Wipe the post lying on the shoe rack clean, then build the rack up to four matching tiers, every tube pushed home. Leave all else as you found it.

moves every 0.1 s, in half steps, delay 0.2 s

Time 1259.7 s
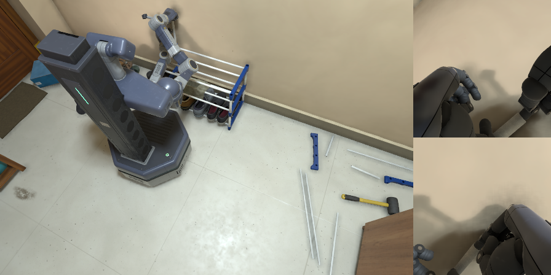C561 R427746598510588547537453580000t521544581i516556627m506543575r490540566l478538559e457758505 L417755601550493587585525454018t517476606i517430607m507456574r490460565l478461558e397787473

R504546502i503482494 L481458512516514531500
R504548502 L484462509516514531500
Ri503481493 L486470505514516532500
R504548502i503480493 L487478500511514532500
L486488495510512533500
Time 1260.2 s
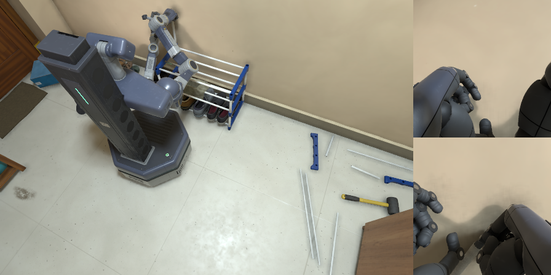C561 R427746598510587548537452579000t521544581i516557627m506543575r490540566l478538559e457759505 L413742606564496577566554448018t517476606i517430607m507456574r490460566l478461559e390793484

Ri504480493 L488494491508512534500
Ri504480492 L489498488507514532500
Ri503480492 L490500487507514532500
Ri499483492 L489506486507512535500
Ri502486493 L488512481505512536500
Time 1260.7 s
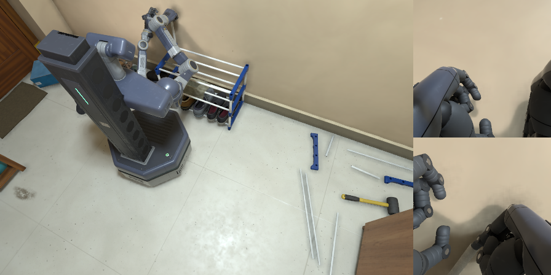C561 R427747598510588547537453580000t521544581i521549625m506543575r490540566l478538559e457759504 L410739603572511568538576447018t517476606i517430607m507456574r490460566l478461559e379799492

L486518478503512533500
R501532502493500500500 L486526478501512534500
Ri502490495 L485530476501512534500
R502532499i502492496 L483532475499510536500
R502532499 L484534472499510536500
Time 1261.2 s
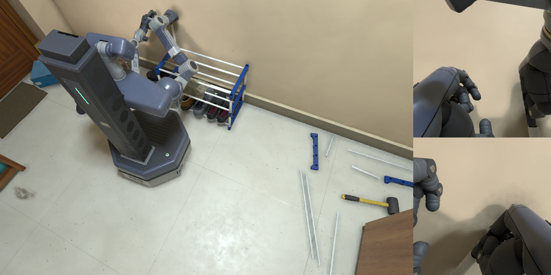C561 R427748598509588546537454580000t521544580i518541622m506543575r490540566l478538559e457760504 L407744598572533561505585448018t517476606i517430607m507456574r490460566l478461559e370802497

Ri501493497 L481538472497512535500
Ri501494497 L477542470495512536500
Ri501495497 L473546465494512535500
Ri498493496 L472548463494512535500
Ri497494497 L475546467494510532500
